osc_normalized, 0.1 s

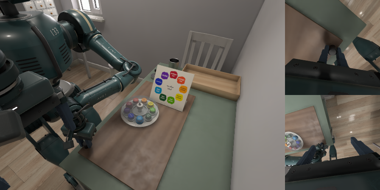R 438 -221 338, 0 0 -100, 0 -100 0, 110. L 290 -81 27, 0 0 -100, -94 -34 0, 24. Base. Camera 653 -244 566, -38 67 -64, 87 49 0

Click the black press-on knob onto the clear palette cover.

[0.000, 0.000, 0.000, 0.000, 0.000, 0.000, -1.00, 0.000, 0.000, 0.031, 0.000, 0.000, 0.000, 0.67, 0.000, 0.000, 0.000]
